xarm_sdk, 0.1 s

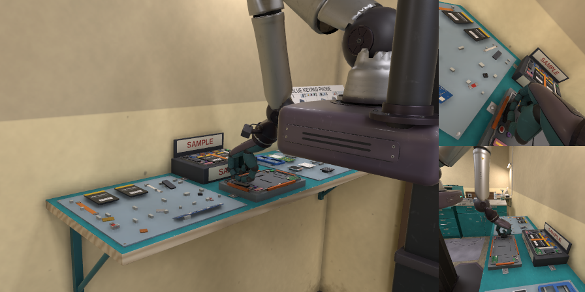R 453 -95 27, 0 -2 -100, 100 5 0, 0, tips 17 36 107, 19 52 108, 7 44 74, -10 40 66, -21 39 59. Base. Camera -255 677 355, 70 -68 -21, -69 -72 3
arm.set_servo_cartesian([452.7, -94.6, 27.1, -179.9, 1.2, 92.7])
arm.set_gripper_position(0)
arm.move_thumb(17.2, 36.0, 106.8)
arm.move_index(19.0, 51.9, 108.2)
arm.move_middle(6.6, 43.6, 73.9)
arm.move_ring(-10.2, 40.4, 65.8)
arm.move_little(-21.2, 38.7, 59.3)
base.move(0.0, 0.0, 0.0)

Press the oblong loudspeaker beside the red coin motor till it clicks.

arm.set_servo_cartesian([452.2, -94.7, 24.6, -179.8, 0.7, 92.7])
arm.set_gripper_position(3)
arm.move_thumb(17.2, 39.9, 106.7)
arm.move_index(18.4, 51.6, 108.1)
arm.move_middle(6.6, 43.7, 73.4)
arm.move_ring(-10.2, 40.3, 65.3)
arm.move_little(-20.8, 38.7, 59.5)
base.move(-0.1, 0.1, 0.0)
